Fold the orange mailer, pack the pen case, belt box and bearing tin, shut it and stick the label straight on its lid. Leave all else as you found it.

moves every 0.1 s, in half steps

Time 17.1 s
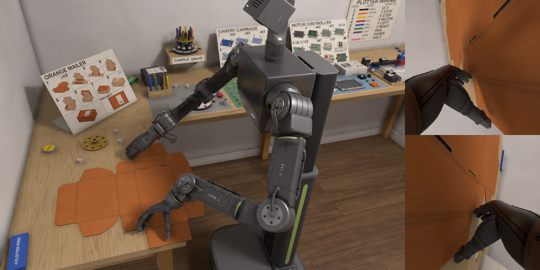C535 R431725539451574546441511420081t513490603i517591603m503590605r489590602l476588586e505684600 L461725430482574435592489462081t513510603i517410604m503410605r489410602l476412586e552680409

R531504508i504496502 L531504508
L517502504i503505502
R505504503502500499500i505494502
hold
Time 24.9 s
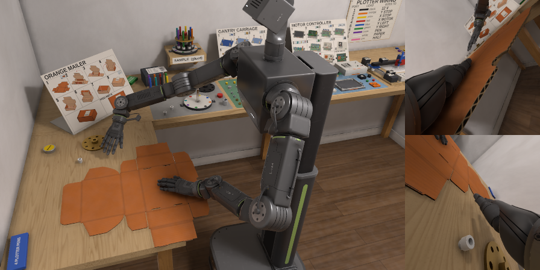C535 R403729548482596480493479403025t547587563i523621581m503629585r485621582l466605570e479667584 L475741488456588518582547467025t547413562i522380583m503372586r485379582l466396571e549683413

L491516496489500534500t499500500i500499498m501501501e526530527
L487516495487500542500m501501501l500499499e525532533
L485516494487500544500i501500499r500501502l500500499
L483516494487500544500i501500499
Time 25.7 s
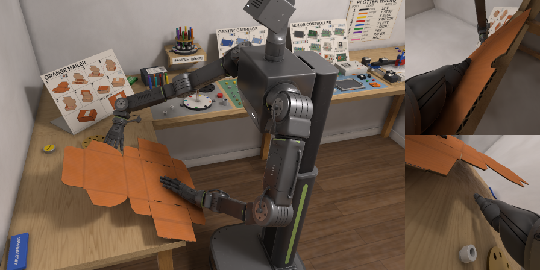C535 R405730543483597481492479402025t547587563i523621581m503629585r485621582l466605570e480668582 L469743487420559508551575459026t547412562i522378580m503370584r484377580l466396570e552691423

R520508419502498490500 L493506496t501501501i502502500l500499499
R521508417500498490500 Lt501501501i501500498m501502503r501503503l500500501
R520508419500498490500 Li500501501r501503504l501501502
R520508419500498490500
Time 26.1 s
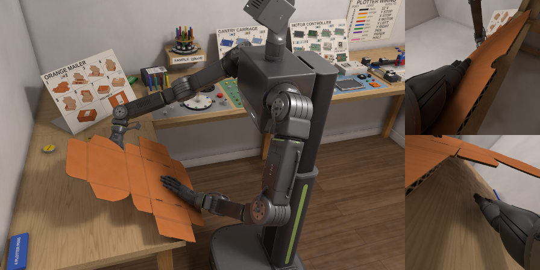C535 R408732529490598481493481402025t547587563i523621581m503629585r485621582l466605570e479669576 L468743486417555507547577457026t546412562i523379579m503369584r485377580l466395570e551692424

R522508419502498490500 Li500499500m501503504r502504504
R522508419502498490500 Li499501502r502503504
R518506428502498490500 L499504498500500494500i499502503m501503504r502504504l500501501
R512504453 L504502499503500480500i499502503m501505505r502504505
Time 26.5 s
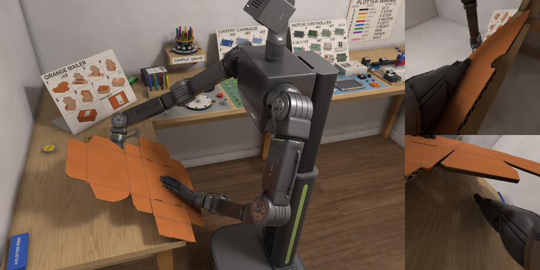C535 R412733516496598483493482402025t547587563i523621581m503629585r485621582l466605570e478669567 L468743486417555507548577457025t546412562i523379580m504370585r485377581l466396571e552692424

L510502500508498467500
L514500501511498457500i500502503l500502501
L516498502512500453500i500501502m501502502r501503504
L516498504512500453500t501501502m500503503r501503503l500501501
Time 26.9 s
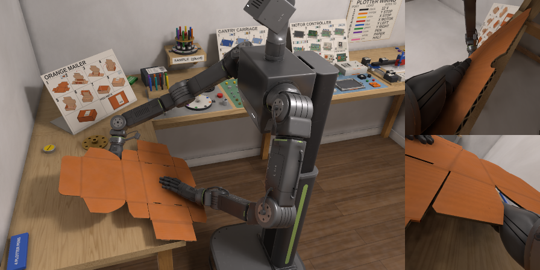C535 R412733513497599483493483402025t547587563i523621581m503629585r485621582l466605570e478669565 L471742487430571510563567462025t547413562i523379581m504371585r485378582l466397571e555690420

L514498503512500453500l500501501
L516498504512500451500i499501502r501504504l501502503
L514500501510500451500t501501501r501505505l501502502e461468467
L515502500500500451500t499499499r500504504e442460467
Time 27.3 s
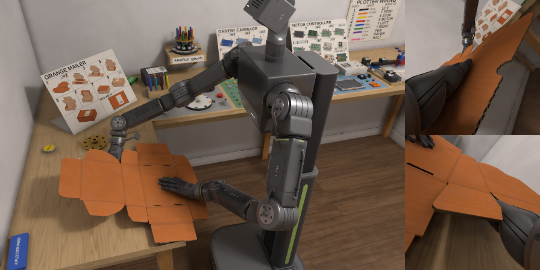C535 R412734513497598483493483402025t547587563i523621581m503629585r485621582l466605570e478669565 L474741488450585516578553466027t548414564i523379581m504370584r486377580l467396570e554687416

R502490499500494500500 L513506497493500455500i499503503m499504505r500506505l500502502
R509474496500484498500 L509510496490500465500i499504504m499504505r499505505
R518458492499472498500 Li499503503m499505506r499506506
R529452491500464498500t500500499 Li499503503m499506508r499507507l500502503
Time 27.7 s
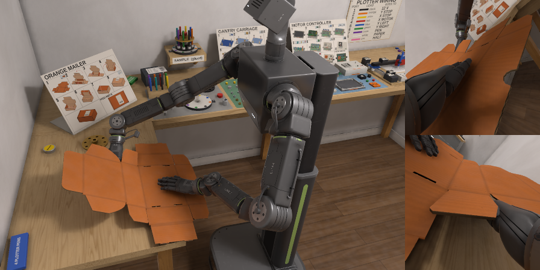C535 R414731513499598482500482402025t546587563i523621581m503629585r485621582l466605570e477668565 L476739488462592514585540465028t547413563i522378579m504368581r485375578l467396570e548682412

R531456491500466498500e491484512 Lr500507506
R524472494 Lm500507509r500506506
Rt502500499 Li500504504m500508510r500506506l500503504
R506494500500496500500 Li501504505m500509511r500509508l500504505
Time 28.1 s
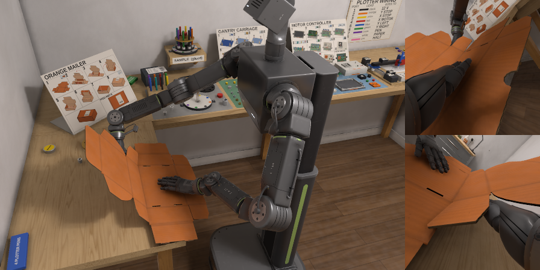C535 R418726512503598482514482403024t543588563i523621581m503629585r485621582l466605570e476666567 L476740487463592513585540465029t547413563i522377578m503366580r485374576l466395569e548682412

Li501504505m500510512r500510510l500504506
Rt503500499 Lm500511512
Rt505499499 Li501505506m500511513r500509511l501505506
R508494500500496500500t506498499 Li501506507m500512512r500509511l501507507
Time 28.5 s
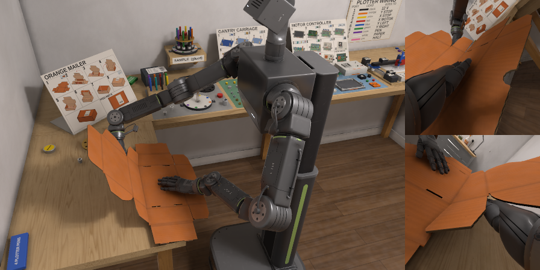C535 R418726512503598482515482403024t544588563i523621581m503629585r485621582l466605570e476666567 L476739488463592513585540465028t547413563i522378579m504368581r485376577l466396571e548682412

R525488498501486502500 Lm500512513l501507507
R541482502500478506500t506498498 Lm500512512r500509510l500504504
R553482509500482516500t505499498 L502516499499500487500i500505506m499512511r500506506l500502501
R562490516498492526500 Lr500506506
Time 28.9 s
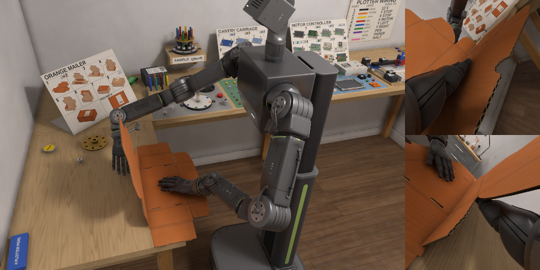C535 R423723512501599483524483404025t544588563i523621581m503629585r485621582l466605570e478669573 L476740488463592513585539464025t547413563i523379581m504371585r486379582l467399575e548682412

R565500518498500534500t507499498 Li499505505l500501500
R561508519495502536500t508498499 Li499504504m499512511l500500499
R546512514495502528500 Lm499511511r499506506
R531512510497500520500t508498500 Li500505505l500500498
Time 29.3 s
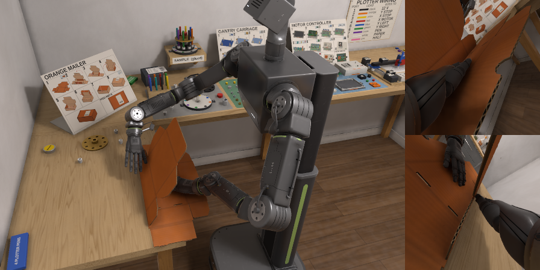C535 R432724515481597482526487404024t544588562i523621581m503629585r485621582l466605570e488675590 L476739488464592514585539464025t547413563i523380581m504371585r485379582l467399575e548682412

R519512505498500516500 L503518497r500506507l500500498
R515512506499500512500t508497500 Lr500506507l500500498
Lm499512511l500500497
Rt511495500 Li499505505l500499496
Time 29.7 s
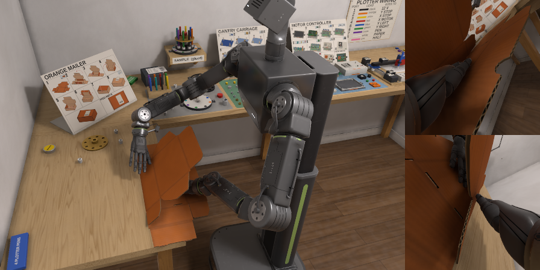C535 R434725515475595480526487404023t542590561i523621581m503629585r485621582l466605570e491676594 L476740488464592514585539464025t547413563i523379581m504371585r485379582l467398574e548682412

Rt512495501 Ll500499496
Rt513494501
Rt512494502 Ll500498499
Rt513494502 Ll500498499
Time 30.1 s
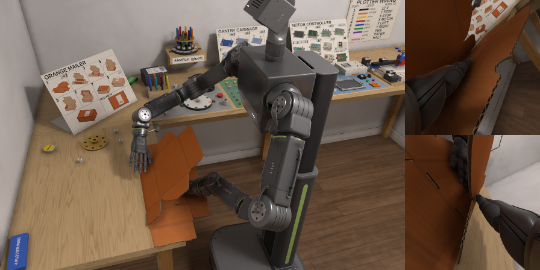C535 R435725515475595480526487404023t542589561i523621581m503629585r485621582l466605570e491676594 L476740488464592514585539464025t547413563i522379581m504371585r485378582l467396570e548682412

Li500506506r500506506
Rt513494502 Ll500500502
R502508500t514493502 Ll500502503
Rt515492502 Li500506507m499513512r500507507l500502502
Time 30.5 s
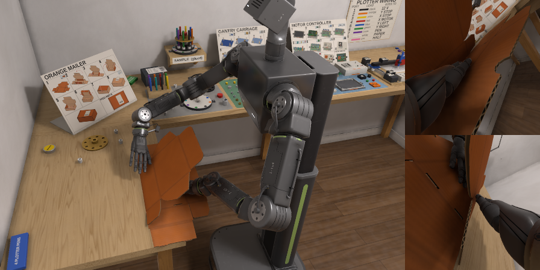C535 R435724515475595480526486404024t542589562i523621581m503629585r485621582l466605570e491676594 L476740488464592514585539464025t547413563i523379581m504371585r485378582l467397571e548682412

Ll500501501
Rt516491501
Rt517491501
Rt516492501
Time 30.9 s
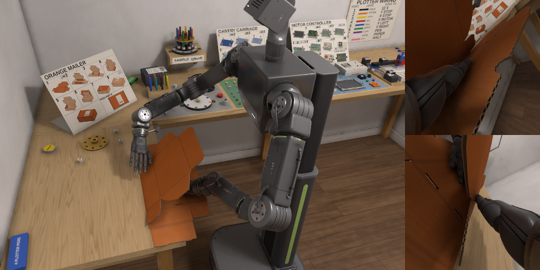C535 R435724515475595480526486404026t544587562i523621581m503629585r485621582l466605570e491676594 L476740488464592514585539464025t547413563i523379581m504371585r485378582l466397571e548682412

Rt518491501
Rt512494502 Li499506506m498513513
Rt511495502
Rt509496502 Lr499506506
Rt508497502
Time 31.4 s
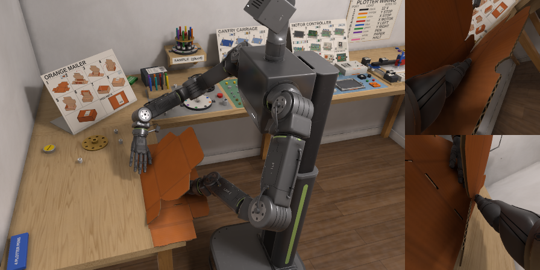C535 R435725515475595480526487404025t543587562i523621581m503629585r485621582l466605570e491676594 L476740488464592514585539464025t547413563i522379581m504371585r485378582l466397571e548682412

Rt507497502
Rt510495502 Lm499514513
Rt505498502 Li500506507
Rt508497502 Lm499514512r500506506
Rt503498503
Rt505498502 Li500507507m499513511
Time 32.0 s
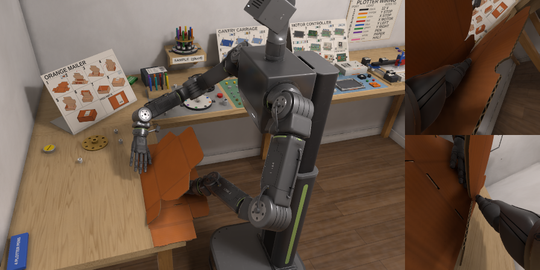C535 R435725515475595480527487405024t541588562i523621581m503629585r485621582l466605570e491676594 L476740488464592514585539464025t547413563i522379581m503371585r485379582l466397571e548682412

Rt504498502 Li500508508m499513512
Rt503498502 Li500508507
Rt502499502 Li500507506m499514513
Rt502499502 Li500506506m499513512
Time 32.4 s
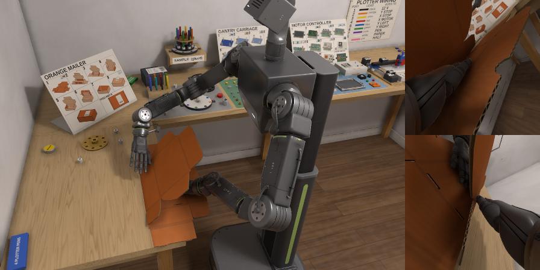C535 R435725515475595480527487405024t539589563i523621581m503629585r485621582l466605570e491676594 L476740488464592514585539464025t547413563i522380581m504371585r485379582l466397571e548682412

Rt502499502 Li500506506
Li500507507
R494502499502500499500t504498501 Li500507507
R481492495504500484500
